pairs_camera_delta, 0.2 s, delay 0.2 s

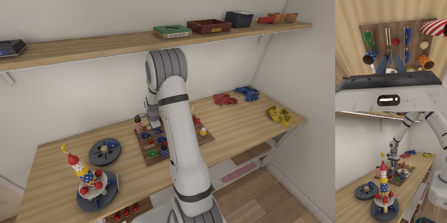R -82 125 871, 0 75 66, -41 -61 68, 25. Camera 1586, 0 -75 -66

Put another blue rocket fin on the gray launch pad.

position x=+31 y=+16 z=+21 rotation rx=-0.5 ry=+0.3 rz=-0.4
